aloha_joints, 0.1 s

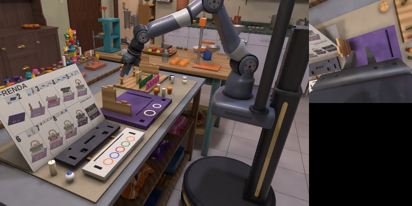R joints -35 43 68 -18 50 43, 589 310 215, 42 1 -91, 3 -100 0, 32. Torso joints 502. Base. Camera -22 1249 595, 38 -82 -44, -90 -44 4
[-0.613, 0.750, 1.179, -0.309, 0.864, 0.746, 0.29, 0.502, 0.000, 0.000, 0.000]

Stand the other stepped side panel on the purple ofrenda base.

[-0.515, 0.699, 1.248, -0.272, 0.823, 0.637, 0.29, 0.502, 0.000, 0.000, 0.000]
